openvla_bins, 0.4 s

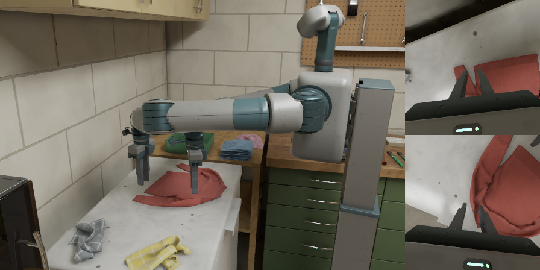R -31 204 1294, -1 95 31, -10 -31 95, 36. L -244 187 1383, 0 95 30, 40 -28 87, 31. Base. Camera 665, 1 -95 -30

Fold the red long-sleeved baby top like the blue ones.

110 143 127 126 132 128 72 139 137 143 128 123 126 62 128 128 128
